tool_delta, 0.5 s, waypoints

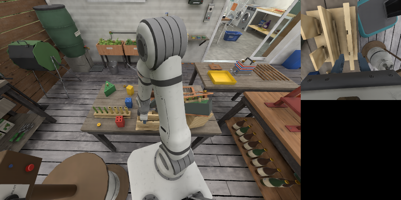R -41 664 370, 0 100 0, -2 0 -100, 36. Base. Head -17 50. Camera 789, 0 76 65, 100 0 0

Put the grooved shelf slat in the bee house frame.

R500499526 B500500500
